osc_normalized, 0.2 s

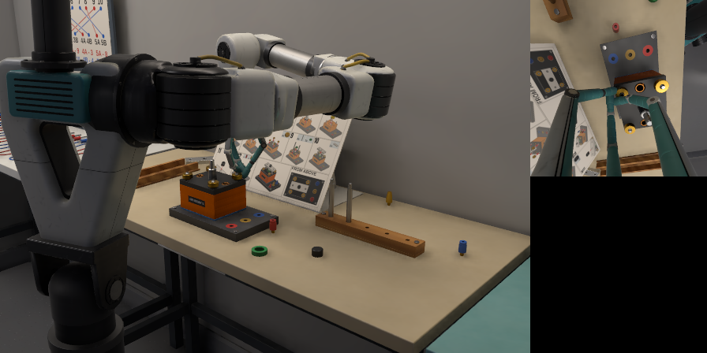R 538 -43 107, 0 0 -100, -45 89 0, 16, tips 0 -9 197, -17 0 189, -7 -16 192. Base. Camera -668 -609 532, 88 36 -31, 38 -92 -1

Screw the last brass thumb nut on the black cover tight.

[-0.003, 0.004, 0.002, 0.000, 0.000, 0.000, 0.87, 0.000, 0.001, 0.007, 0.006, -0.005, 0.003, 0.000, 0.000, 0.000, 0.000, 0.000, 0.000]
